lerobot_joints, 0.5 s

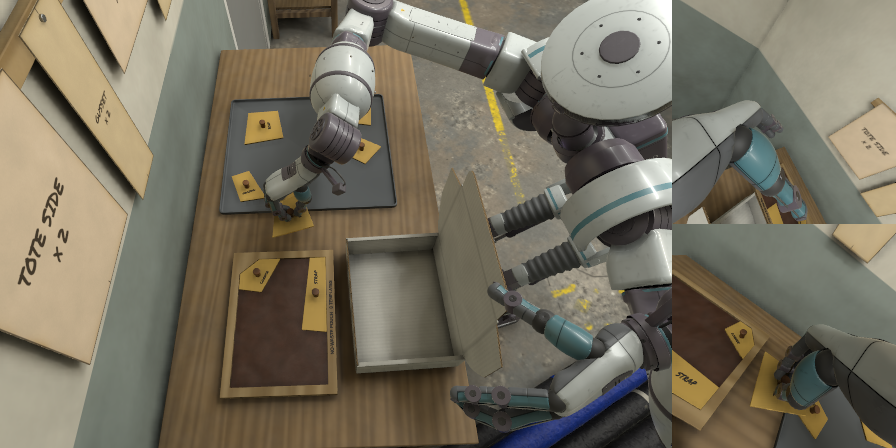R joints 136 34 -90 107 64 -85 79, 786 -28 955, -1 1 -100, 100 -9 -1, 6, tips 21 44 153, 34 69 155, 9 70 154. L joints 62 75 33 133 74 -89 118, 563 423 1285, 73 -60 -34, -59 -80 15, 119, tips 21 13 152, 30 -130 154, 6 -130 154. Torso joints 278. Base. Camera 768 520 1834, -8 -49 -87, -98 19 -1
{"right_j1.pos": 135.7, "right_j2.pos": 34.5, "right_j3.pos": -90.0, "right_j4.pos": 107.3, "right_j5.pos": 63.6, "right_j6.pos": -84.8, "right_j7.pos": 79.4, "right_grip.pos": 5, "right_thumb_x.pos": 21.4, "right_thumb_y.pos": 43.6, "right_thumb_z.pos": 152.7, "right_index_x.pos": 33.9, "right_index_y.pos": 69.2, "right_index_z.pos": 154.7, "right_middle_x.pos": 9.0, "right_middle_y.pos": 70.5, "right_middle_z.pos": 154.4, "left_j1.pos": 61.9, "left_j2.pos": 74.6, "left_j3.pos": 33.0, "left_j4.pos": 132.7, "left_j5.pos": 74.1, "left_j6.pos": -89.4, "left_j7.pos": 118.1, "left_grip.pos": 100, "left_thumb_x.pos": 21.4, "left_thumb_y.pos": 13.5, "left_thumb_z.pos": 151.9, "left_index_x.pos": 29.9, "left_index_y.pos": -129.6, "left_index_z.pos": 153.6, "left_middle_x.pos": 5.8, "left_middle_y.pos": -130.1, "left_middle_z.pos": 154.5, "t1.pos": 277.6, "forward.pos": 0.0, "left.pos": 0.0, "turn_left.pos": 0.0}

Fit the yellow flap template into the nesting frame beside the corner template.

{"right_j1.pos": 136.0, "right_j2.pos": 16.5, "right_j3.pos": -91.1, "right_j4.pos": 93.0, "right_j5.pos": 64.2, "right_j6.pos": -97.8, "right_j7.pos": 100.0, "right_grip.pos": 0, "right_thumb_x.pos": 21.4, "right_thumb_y.pos": 47.2, "right_thumb_z.pos": 151.9, "right_index_x.pos": 33.7, "right_index_y.pos": 67.4, "right_index_z.pos": 154.1, "right_middle_x.pos": 9.0, "right_middle_y.pos": 70.3, "right_middle_z.pos": 153.4, "left_j1.pos": 61.3, "left_j2.pos": 74.9, "left_j3.pos": 33.6, "left_j4.pos": 132.6, "left_j5.pos": 74.4, "left_j6.pos": -89.0, "left_j7.pos": 118.1, "left_grip.pos": 100, "left_thumb_x.pos": 21.3, "left_thumb_y.pos": 13.5, "left_thumb_z.pos": 151.9, "left_index_x.pos": 29.9, "left_index_y.pos": -129.6, "left_index_z.pos": 153.6, "left_middle_x.pos": 5.8, "left_middle_y.pos": -130.1, "left_middle_z.pos": 154.5, "t1.pos": 276.6, "forward.pos": -0.3, "left.pos": 0.0, "turn_left.pos": 0.0}
